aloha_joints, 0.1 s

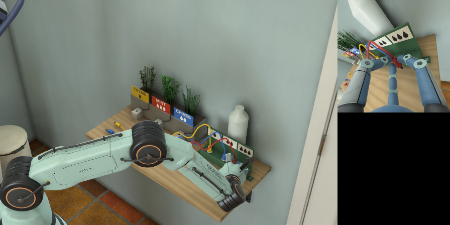R joints 23 61 73 91 68 20, 690 -58 91, 59 74 -32, 11 -47 -88, 11, tips 0 -13 146, 14 10 147, -10 3 143. Torso joints 292. Base. Camera -115 -1028 1290, 38 69 -62, 87 -49 0
[0.403, 1.065, 1.266, 1.594, 1.185, 0.358, 0.08, 0.000, -0.013, 0.146, 0.014, 0.010, 0.147, -0.010, 0.003, 0.143, 0.292, 0.000, 0.000, 0.000]

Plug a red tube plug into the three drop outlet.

[0.396, 1.195, 1.142, 1.738, 1.319, 0.312, 0.00, 0.000, -0.005, 0.142, -0.001, -0.001, 0.139, -0.002, 0.001, 0.139, 0.292, 0.000, 0.000, 0.000]
